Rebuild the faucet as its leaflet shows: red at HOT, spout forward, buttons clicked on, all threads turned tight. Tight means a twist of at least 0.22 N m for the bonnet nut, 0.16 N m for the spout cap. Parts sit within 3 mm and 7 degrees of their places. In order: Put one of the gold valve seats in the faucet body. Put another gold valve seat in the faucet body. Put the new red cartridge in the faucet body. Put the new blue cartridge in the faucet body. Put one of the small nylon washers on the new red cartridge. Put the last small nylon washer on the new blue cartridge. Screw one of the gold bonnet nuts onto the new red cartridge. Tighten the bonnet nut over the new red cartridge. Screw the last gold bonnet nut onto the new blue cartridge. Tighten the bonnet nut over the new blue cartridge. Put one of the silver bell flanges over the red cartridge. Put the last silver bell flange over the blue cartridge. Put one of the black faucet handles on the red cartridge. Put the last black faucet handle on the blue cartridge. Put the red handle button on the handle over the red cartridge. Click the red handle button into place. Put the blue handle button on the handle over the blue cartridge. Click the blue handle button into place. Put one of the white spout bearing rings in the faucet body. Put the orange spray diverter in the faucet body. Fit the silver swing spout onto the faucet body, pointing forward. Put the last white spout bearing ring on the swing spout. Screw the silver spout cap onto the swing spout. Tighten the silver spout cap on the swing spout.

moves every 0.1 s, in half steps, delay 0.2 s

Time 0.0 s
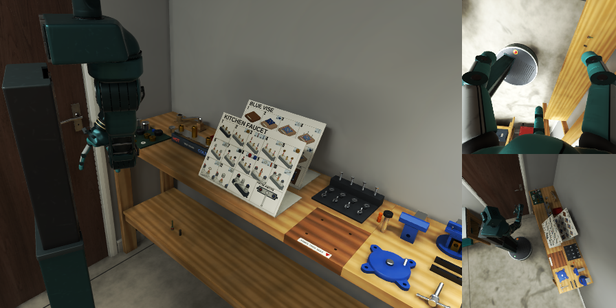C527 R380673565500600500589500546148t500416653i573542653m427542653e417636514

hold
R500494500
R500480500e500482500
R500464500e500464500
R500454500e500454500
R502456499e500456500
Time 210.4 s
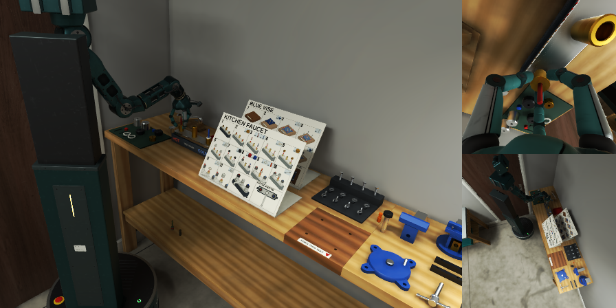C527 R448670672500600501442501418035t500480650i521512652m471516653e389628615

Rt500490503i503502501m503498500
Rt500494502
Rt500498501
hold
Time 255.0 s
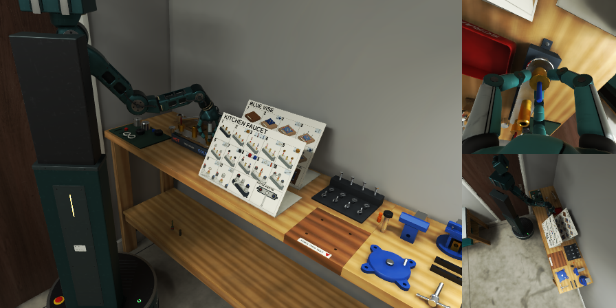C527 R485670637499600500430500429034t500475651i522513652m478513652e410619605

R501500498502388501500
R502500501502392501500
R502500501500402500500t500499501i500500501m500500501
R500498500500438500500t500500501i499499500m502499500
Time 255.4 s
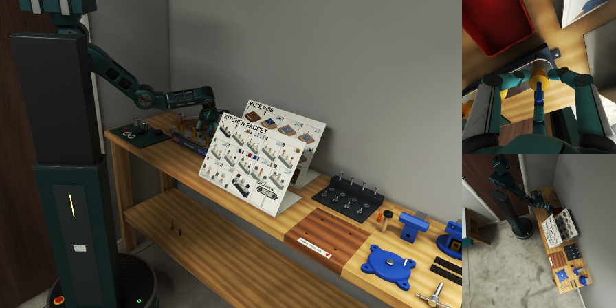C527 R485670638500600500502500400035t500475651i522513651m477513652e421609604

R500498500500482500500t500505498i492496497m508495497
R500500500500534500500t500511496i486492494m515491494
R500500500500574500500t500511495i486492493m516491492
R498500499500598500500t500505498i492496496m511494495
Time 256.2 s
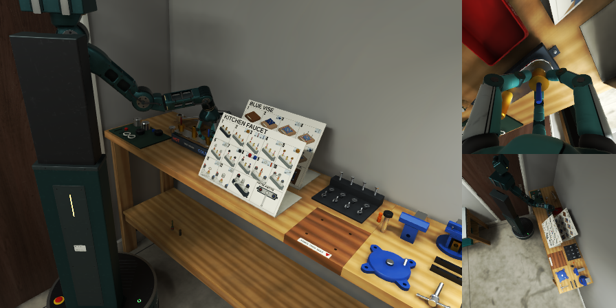C527 R485670637499600500446500416031t500477651i520512651m479512651e412617604

R501500503499538497500t500501500i500500499m499501500
R501500503499480497500t500499500i501500500m498501500
R500500500500428500500m498501500
R500500500499396502500
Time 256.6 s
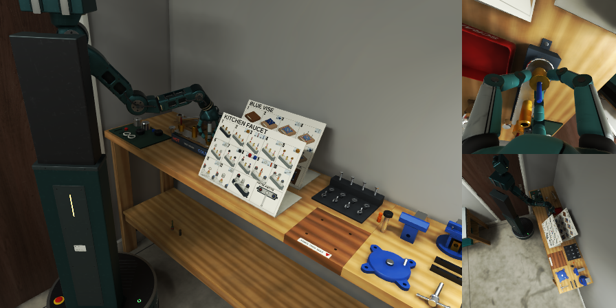C527 R485670638500600500424500435033t500476651i522513651m478513652e409620605

R502500501500386500500
R502500501500390500500
R501500498500396500500
R500498500500416500500t500500501i502501501m502499501
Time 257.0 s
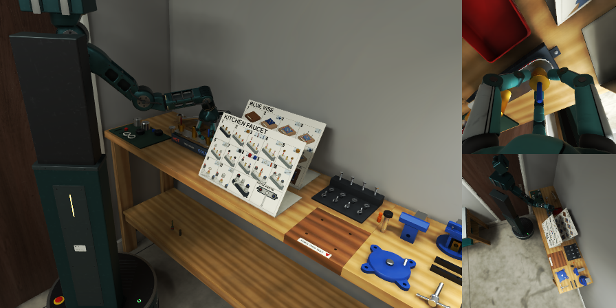C527 R485671638500600500491499400035t500475651i522513651m477513652e419611604

R500498500502454501500t500501500i497498499m504498499
R500498500502502501500t500506498i491495496m510494496
R501500498500554500500i491495497m509495496
R500500500498590499500t500503499i494497498m507496497
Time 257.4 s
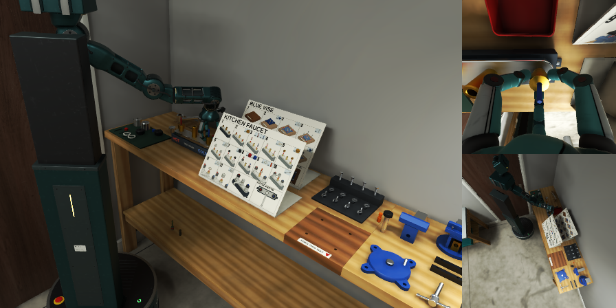C527 R485670638499600500525500403033t500476651i521512651m478513652e426602605

R497500501498606499500t500504498i494497498m508495496
R497500501501612498500t500506498i493496497m510494496
R499500502501614498500t500507497i491495496m511494495
R499498502501602498500t500505498i493496497m508495497
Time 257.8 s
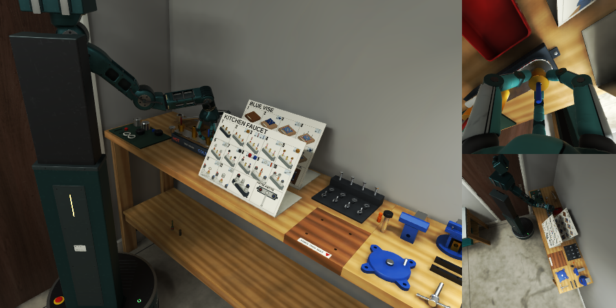C527 R485671637499600500455499410031t500476651i520512651m479512651e414616604

R501498503501562498500t500501499i498499499m502499499
R501498503500512500500t500499500i501500500m499501500
R499500502497452501500t500498500
R500502500497408501500
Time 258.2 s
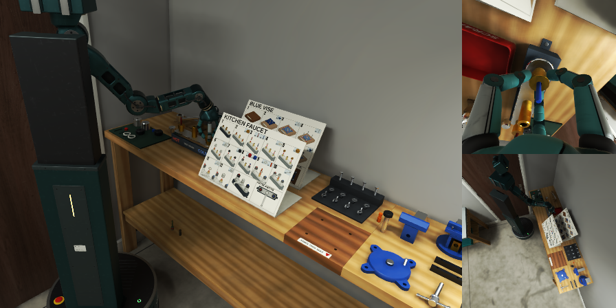C527 R485670637500600501420500439033t500476651i522512651m478513651e409620605

R500500500500388500500
R502500501502388501500
R502500501502394501500
R502498501500400500500t500498501i502501501m498501501
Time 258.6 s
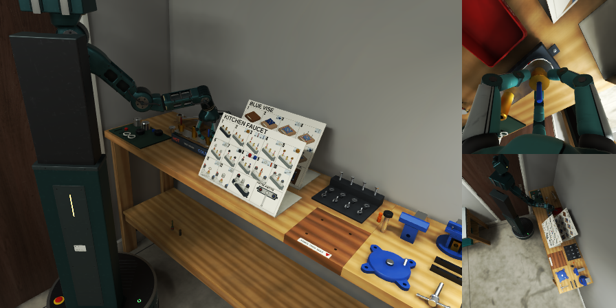C527 R485671637500600499481499402035t500474651i522513652m478513651e417613604

R500498500500434500500i500500501m500500501
R500498500502476501500t500504499i493496498m507496498
R498500499500530500500t500510497i487492494m514492494
R501500498500574500500t500512496i485491493m516491493
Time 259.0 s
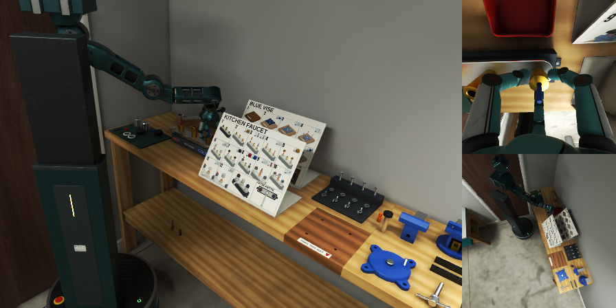C527 R485671638499600500528500404035t500474652i522512652m477513652e427601605

R497500501500600500500
R497500501500610500500
R497500501499614497500t500507497i489494495m513493494
R499498502499614497500t500509496i487493493m514492493
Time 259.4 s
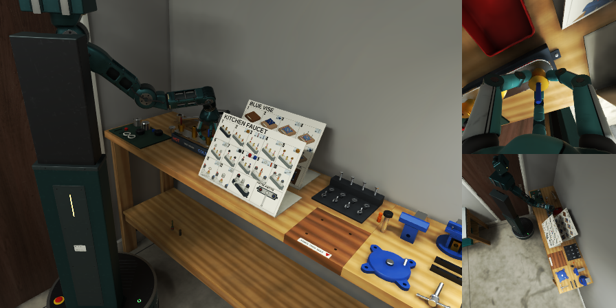C527 R485671637499600500465499406030t500477651i519511651m479512652e415615604

R500498504501586498500i487493494
R500498504501540498500
hold
hold
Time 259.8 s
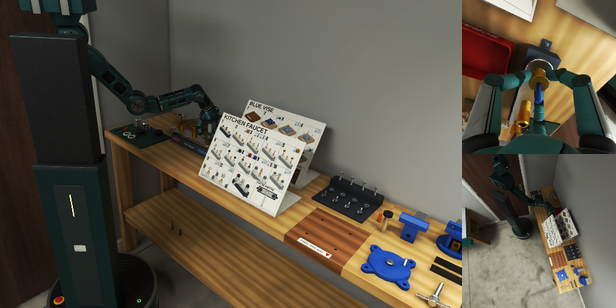C527 R485671637500600501419500442030t500477651i520511651m479512651e408620606

Rt500506498i490495496m510494496
R501498503500490500500t500502499i497498499m503498499
R499500502499452502500t500499500i501500500m499500500
R499500502499410502500t500499500m499501500
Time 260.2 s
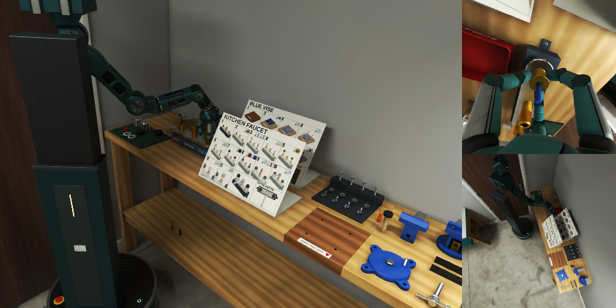C527 R485671637500600501420501440031t500477651i520512652m479512652e408620605

R499500502500390500500t500499500
R502500501500388500500
R502500501500394500500
R502498501502400501500t500498501i501500500m499501501
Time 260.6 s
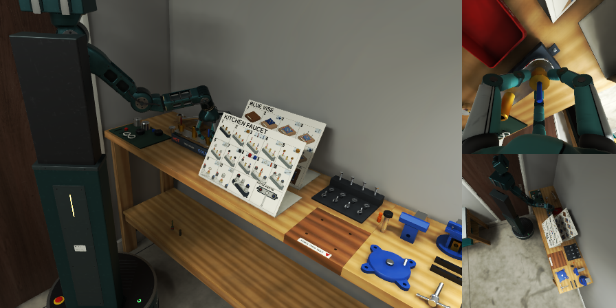C527 R485671638500600499479499402034t500475651i522513652m478513652e417613604

R500498500502428501500i500500501
Rt500503500i494496498m506496498
R499502497500520500500t500509497i487492495m514492494
R501500498500568500500t500512495i484491492m517490492
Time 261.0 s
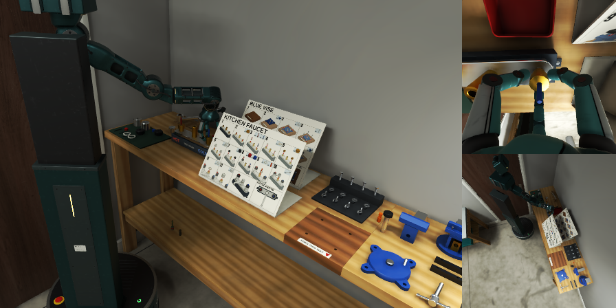C527 R485671638500600500529500404035t500474652i522513652m477513652e427601605

R497500501500598500500
R497498501498608499500
R499498502500612500500
R499498502501614498500m514492493
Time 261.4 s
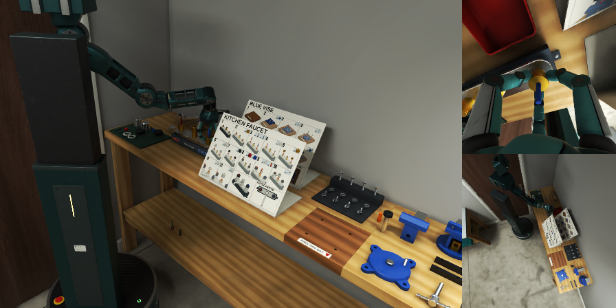C527 R485671637499600500469499405030t500477651i519511651m479512652e416614604

R498498503499594497500t500505499i493496497m508495497
R498498503499548497500t500501500i499500500m501499500
R500498504498492499500t500499500i501500500m499500500
R499500502500436500500t500498500i501500500m499501500
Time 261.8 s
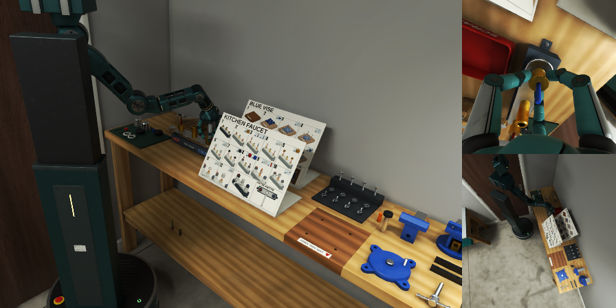C527 R485671637500600500419500441031t500476651i520512652m479512652e408620606

R500500500500400500500
R503500499500388500500
R502500501500390500500
R502500501500396500500t500501500i498499499
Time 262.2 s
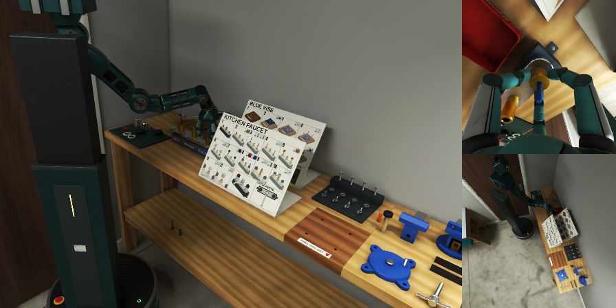C527 R485671637500600500467499406035t500474651i522513652m478513652e415615604

R500498500502408501500t500500501i501500500m499500500
R500498500502444501500t500501500i497498499m504498499
R500498500500488500500t500506498i491495496m510494496
R500500500498540499500t500511496i484491493m516491493
